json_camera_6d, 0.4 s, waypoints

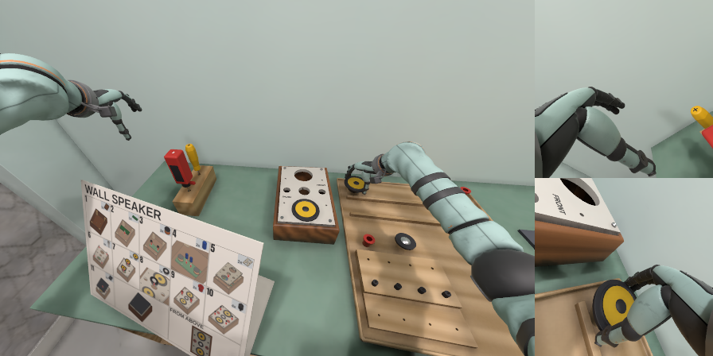R 313 20 663, 4 74 67, -37 -62 70, 74, tips 13 -2 104, 17 85 105, 3 84 105. L -351 -147 488, 2 44 90, 6 90 -44, 81, tips 13 8 104, 18 -86 105, 3 -87 105. Base. Head 9 29. Camera 522, -3 -74 -67
{"right": {"position": [0.313, 0.020, 0.663], "rotation": [-0.930, 0.271, -0.249, -0.366, -0.618, 0.696], "gripper": 0.074, "thumb": [0.013, -0.002, 0.104], "index": [0.017, 0.085, 0.105], "middle": [0.003, 0.084, 0.105]}, "left": {"position": [-0.351, -0.147, 0.488], "rotation": [0.998, -0.062, 0.013, 0.061, 0.898, -0.435], "gripper": 0.081, "thumb": [0.013, 0.008, 0.104], "index": [0.018, -0.086, 0.105], "middle": [0.003, -0.087, 0.105]}, "base": [0.000, 0.000, 0.000], "head": [0.152, 0.500]}

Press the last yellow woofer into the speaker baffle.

{"right": {"position": [0.285, -0.032, 0.620], "rotation": [-0.930, 0.271, -0.249, -0.366, -0.618, 0.696], "gripper": 0.059, "thumb": [0.014, 0.020, 0.104], "index": [0.017, 0.073, 0.107], "middle": [0.003, 0.076, 0.105]}, "left": {"position": [-0.351, -0.147, 0.488], "rotation": [0.998, -0.062, 0.013, 0.061, 0.898, -0.435], "gripper": 0.081, "thumb": [0.013, 0.008, 0.104], "index": [0.018, -0.087, 0.105], "middle": [0.003, -0.086, 0.105]}, "base": [0.000, 0.000, 0.000], "head": [0.151, 0.500]}
